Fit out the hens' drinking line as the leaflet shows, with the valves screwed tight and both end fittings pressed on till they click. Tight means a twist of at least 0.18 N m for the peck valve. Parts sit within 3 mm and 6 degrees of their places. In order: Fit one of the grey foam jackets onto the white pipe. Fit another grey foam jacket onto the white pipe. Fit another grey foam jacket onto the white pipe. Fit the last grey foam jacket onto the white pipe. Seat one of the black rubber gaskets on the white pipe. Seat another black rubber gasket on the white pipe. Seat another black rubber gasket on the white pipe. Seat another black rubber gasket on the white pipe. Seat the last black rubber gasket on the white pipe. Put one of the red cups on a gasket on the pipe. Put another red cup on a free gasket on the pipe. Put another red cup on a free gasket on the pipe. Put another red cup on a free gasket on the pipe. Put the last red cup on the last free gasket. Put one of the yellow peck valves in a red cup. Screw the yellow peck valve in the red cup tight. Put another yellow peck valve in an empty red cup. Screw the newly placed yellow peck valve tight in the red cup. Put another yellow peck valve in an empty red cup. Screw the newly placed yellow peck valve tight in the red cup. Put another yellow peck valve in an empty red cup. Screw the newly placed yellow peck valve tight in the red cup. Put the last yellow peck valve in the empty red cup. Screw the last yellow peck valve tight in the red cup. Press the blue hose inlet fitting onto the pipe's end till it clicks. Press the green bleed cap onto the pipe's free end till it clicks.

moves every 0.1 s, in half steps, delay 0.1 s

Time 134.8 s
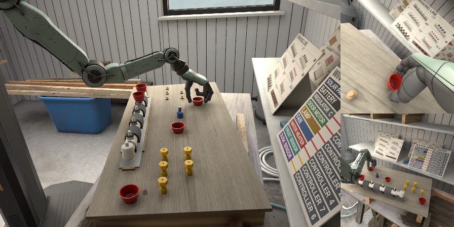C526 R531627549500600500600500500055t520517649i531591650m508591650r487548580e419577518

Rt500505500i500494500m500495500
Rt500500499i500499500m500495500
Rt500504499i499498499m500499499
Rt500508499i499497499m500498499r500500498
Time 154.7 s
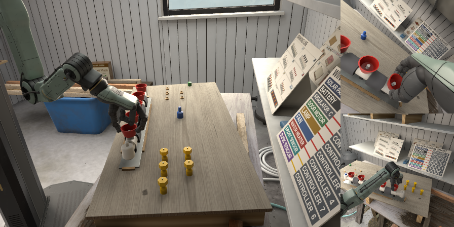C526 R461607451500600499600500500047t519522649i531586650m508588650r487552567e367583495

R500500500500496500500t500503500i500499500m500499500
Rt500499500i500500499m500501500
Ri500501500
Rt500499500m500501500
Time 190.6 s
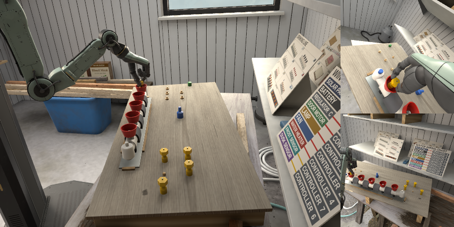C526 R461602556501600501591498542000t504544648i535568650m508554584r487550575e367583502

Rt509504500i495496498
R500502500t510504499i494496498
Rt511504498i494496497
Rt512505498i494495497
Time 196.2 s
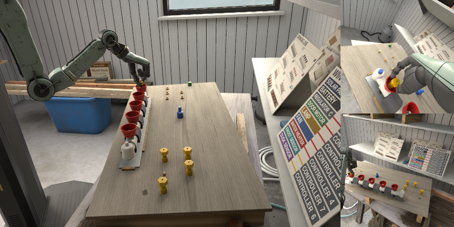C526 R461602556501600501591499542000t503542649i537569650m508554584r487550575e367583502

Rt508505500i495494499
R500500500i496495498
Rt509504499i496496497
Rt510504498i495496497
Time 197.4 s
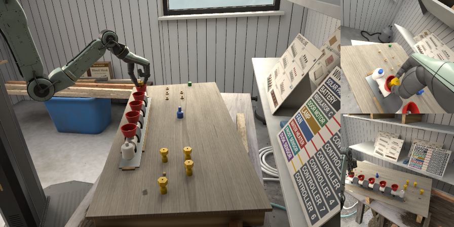C526 R462602555501600501591498542012t518534649i521576650m508554584r487550575e367583502

Rt497498499i504502499
Rt490501500i510499500
Rt485506500i514495500
Rt487509500i513492500
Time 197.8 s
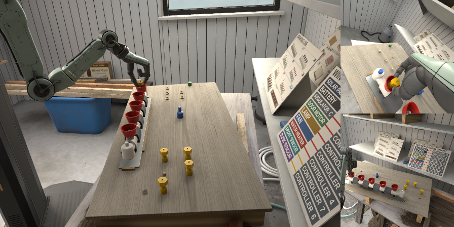C526 R461602556501600501591498542014t511533648i529578650m508554584r487550575e367583502

Rt494509500i506492500
Rt502509500i499492499
Rt507509499i494491498
Rt509506500
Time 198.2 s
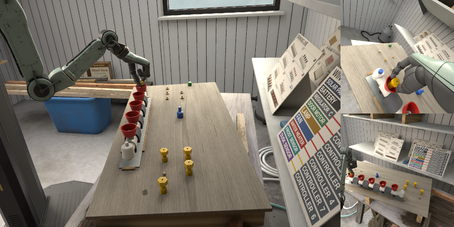C526 R461602556501600500591499542000t503543649i537568649m508554584r487550575e367583502

hold
Rt508504499i496495498
Rt509504499i495496498
Rt511504499i494496498
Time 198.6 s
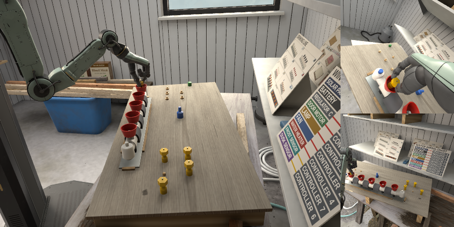C526 R461602556501600501591498542001t506542649i534570650m508554584r487550575e367583502

Rt511505498i493496497
Rt511506498i493495498
R500500500t511507498i494493498
Rt510508498i496492498
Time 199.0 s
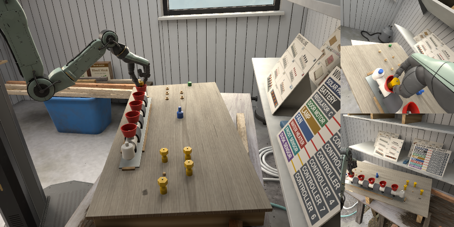C526 R462602556501600501591498542009t513537649i525575650m508554584r487550575e367583502

Rt506500500i497500500
Rt504499499i499502499
Rt502497499i500505499
Rt499498499i502503499
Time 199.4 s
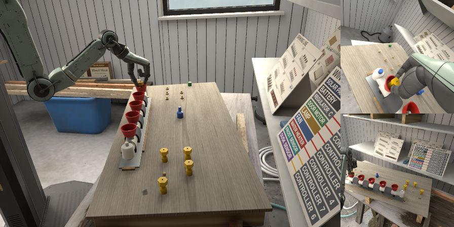C526 R462602556501600501591498542013t519534649i521577650m508554584r487550575e367583502

Rt492500500i507501500
R500500500t486504500i513496500
Rt485508500i514492500
Rt491509500i509492500
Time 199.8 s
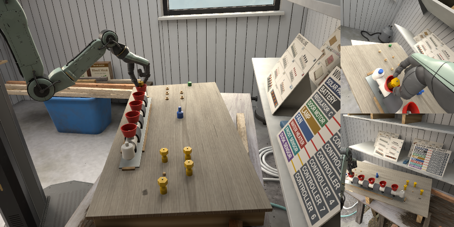C526 R462602556501600501591498542012t508535648i533577649m508554584r487550575e367583502

Rt499509500i501492500
Rt506509500i496491499
Rt508509499i494491498
Rt508505500i495495498
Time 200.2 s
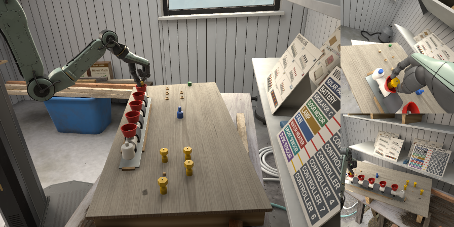C526 R461602556501600501591499542000t504543649i536568650m508554584r487550575e367583502

Rt508504500
Rt509504499i495496497
Rt510504499i495496498
Rt511504498i494495497
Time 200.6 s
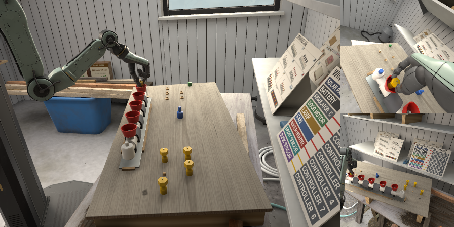C526 R461602556501600501591499542002t506541649i532571650m508554584r487550575e367583502

Rt512505498i494495498
Rt512506498i494494498
Rt512507498i495493498
Ri496493498
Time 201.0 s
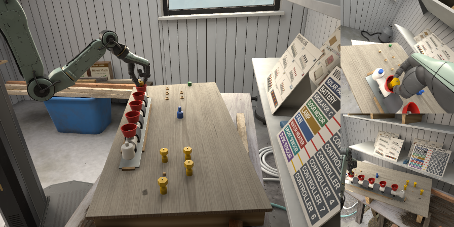C526 R462602556501600501591498542008t512537648i525574650m508554584r487550575e367583502

Rt507499500i497502500
Rt505496500i498505500
R500500498500502500500t503496500i500505500
R500500500t496498500i505502500
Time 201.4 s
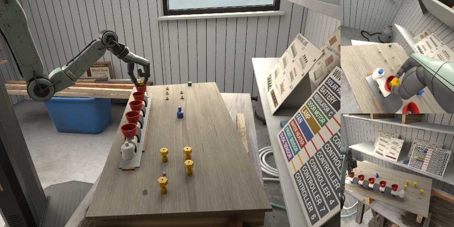C526 R462602556501600501591498542014t519533648i521578650m508554584r487550575e367583502

Rt488502500i511498500
Rt485507500i514493500
Rt487509500i511492500
Rt496509500i504492499
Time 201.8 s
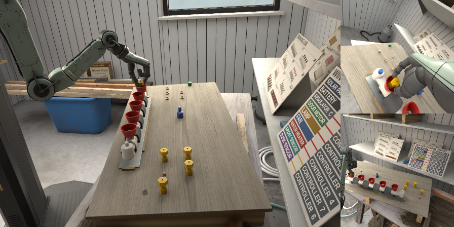C526 R462602556501600501591498542009t505536649i535575650m508554584r487550575e367583502

Rt504509499i498492498
Rt508509499i495491498
Rt509506500i495493498
Ri495494498
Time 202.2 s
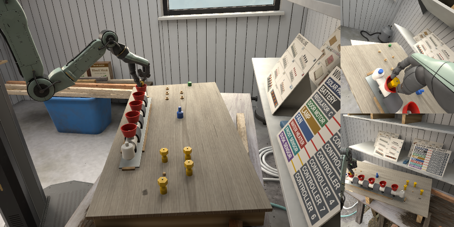C526 R462602556501600501591498542000t503543648i536569650m508554584r487550575e367583502

Rt510505500i495494498
Rt511505499i494495497
Rt513505499i494495497
Rt514505499i493495497
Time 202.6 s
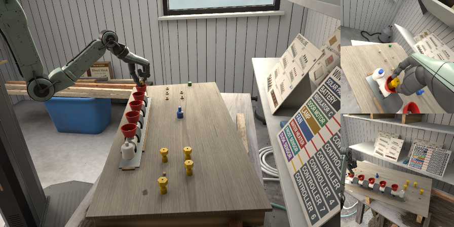C526 R461602556501600501591498542003t504541648i532572650m508554584r487550575e367583502

Rt515505499i493494498
Rt516506499i493493498
Rt516507498
Rt511507498
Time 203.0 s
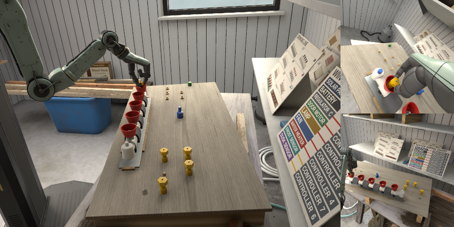C526 R462602555502600501591498542007t510538648i523574650m508554584r487550575e367583502

Rt509502500i499498499
Rt508496501i499504500
Rt508494501i499506500
Rt508495501
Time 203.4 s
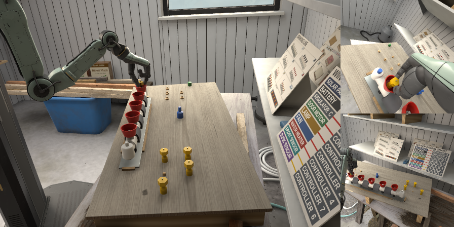C526 R462602555502600501591498542011t513535648i521576650m508554584r487550575e367583502

Ri500503500
hold
hold
hold
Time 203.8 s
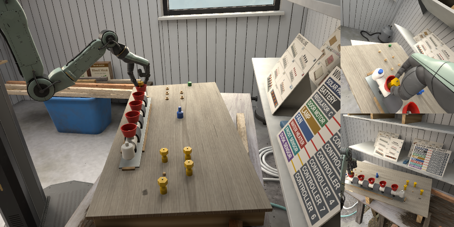C526 R462602556501600501591498542016t519532649i521580650m508554584r487550575e367583502

Ri499501500m500500503r500499503
Rt501500500r500498505
Rt501502500m500498505
R500500500500498500500t500505500i500496500
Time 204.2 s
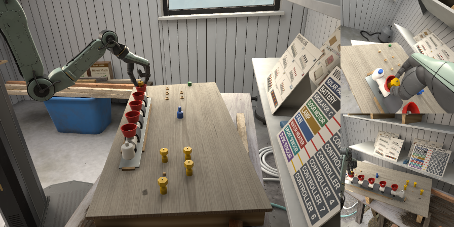C526 R461602556501600501591498542016t519532649i520581650m508554586r487549579e367583502

R500500500498496502500t500505500
R500498500498502502500t500499500i500496500
R500498502500510500500i500496500
R500500502500508500500t500499500i500496500
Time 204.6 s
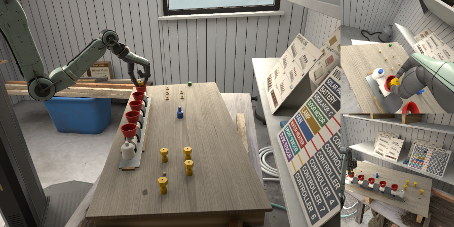C526 R461602556500600500591500541012t519533649i521577650m508552589r487548580e367583502

R500500500500504500500i500495500
R500500500500512500500t501508498i501494498r500500499
R498500498500524500500t502517496i503485495m500500497r500500497
R498500498500532502500t503526492i504477491m500500496r500500496
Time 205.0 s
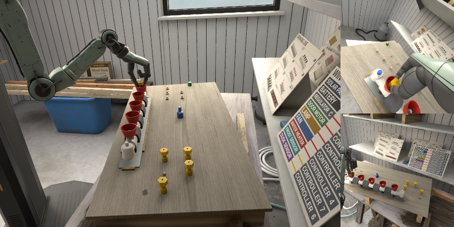C526 R462602556501600500595499533010t519534648i521574650m508552589r487548579e367583502

R500500500500536502500m500500496r500500496
R500500500498538500500t505524492i504476490m500500496r500500497
R500500498498538500500i504476491m500500496r500500497
R500500498500538500500t508524492i503477491m500500496r500500497
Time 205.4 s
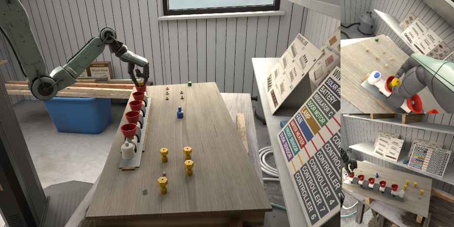C526 R461602556500600500600500506008t515536648i523573650m508552583r487548574e368583504

R500500498500540500500t510524492m500500496r500501497
R500500498498536500500m500500496r500501497
R499500496498532500500t514524493m500500497r500501497
R499500496500522500500m500501497
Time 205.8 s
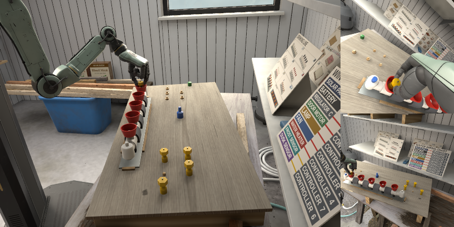C526 R462602556501600500598499478007t511537647i523573650m508552578r487549570e371582507

Rt516525493i502478492r500501498
R499500496498502502500
Rt517525492m500501499r500502499
R500500500500500500500
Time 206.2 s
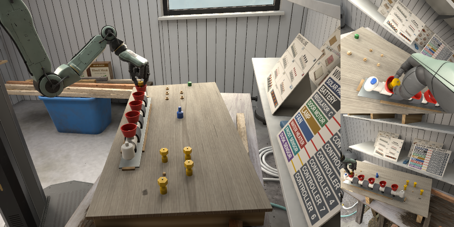C526 R462602556500600500596500473008t512536648i524573650m508553576r487551568e372582509

Rt518525492
hold
Rt519526492
Rt515525492
R500500498500494500500t509512498i500490497
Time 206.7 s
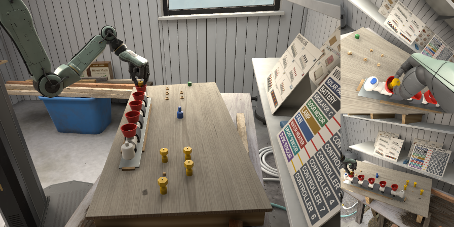C526 R462602556501600501596499473008t512536648i524573650m508554575r487552567e372582508

R500500498498482500500t500499500i500500501
R497500497498474500500i500501500
R497500497500472500500
R500500498500480500500t500499500i500500499
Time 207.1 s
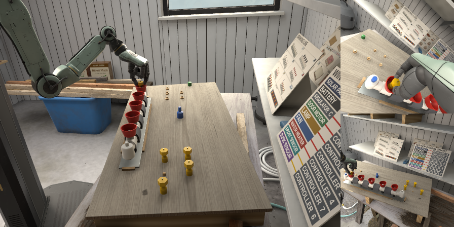C526 R461602556501600500599499486011t512535648i524575651m508554575r487552567e371582507

R500500498500490500500i500500499
Rt501495500i499505500m500500501r500499501
Rt504493500i498510500m500499506r500498506
Rt505494500i496509500m500498509
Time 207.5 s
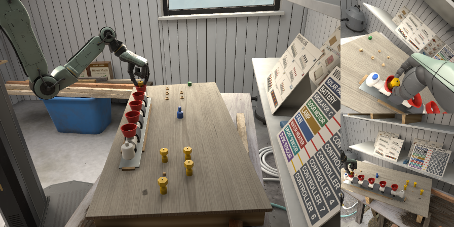C526 R461602556500600500600500496014t512533648i524577650m508554575r487552568e369583505

Rt504497501i497504500m500498509r500499507
Rt503499501m500500507r500499506
R500482502t502497500i499503500m500499504r500499505
R500460500m500500503r500499503
